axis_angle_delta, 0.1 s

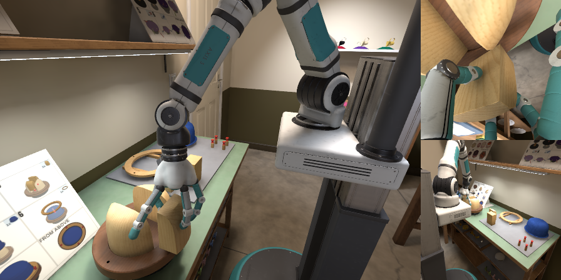R 372 388 962, -12 23 -97, -99 2 13, 49, tips 0 -34 146, 111 -36 130, 19 26 145, -19 26 146, -111 -36 129. Base. Camera 167 740 1349, 30 -86 -40, -94 -34 2

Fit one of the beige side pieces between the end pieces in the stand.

position: 0.7 -0.1 -0.5; rotation: -0.63 -0.78 0.00 1.3; gripper: 3.5; thumb: 0.0 2.1 -1.0; index: 0.1 0.0 -0.1; middle: -0.4 -1.6 -0.6; ring: 0.5 -1.7 -0.7; little: 0.0 0.0 0.0
base: 0.0 0.0 0.0
